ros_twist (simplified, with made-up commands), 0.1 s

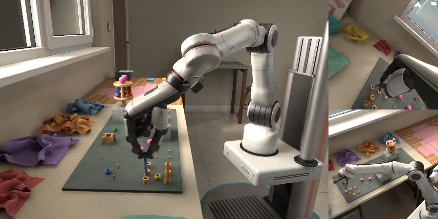R 648 334 99, 0 -1 -100, 97 -26 1, 0, tips 21 55 176, 23 79 177, 9 63 92, -14 58 81, -31 58 74. Base. Camera 745 937 410, -23 -93 -30, -97 23 1

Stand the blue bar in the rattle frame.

twist: {linear: {x: -0.043, y: -0.157, z: 0.131}, angular: {x: 0.02, y: 0.02, z: 0.16}}
gripper: {position: 0.000}
thumb: {thumb_x: 0.000, thumb_y: 0.000, thumb_z: 0.000}
index: {index_x: 0.000, index_y: 0.000, index_z: 0.000}
middle: {middle_x: 0.000, middle_y: 0.000, middle_z: 0.000}
ring: {ring_x: 0.000, ring_y: 0.000, ring_z: 0.000}
little: {little_x: 0.000, little_y: 0.000, little_z: 0.000}
cmd_vel: {linear: {x: 0.000, y: 0.000}, angular: {z: 0.00}}
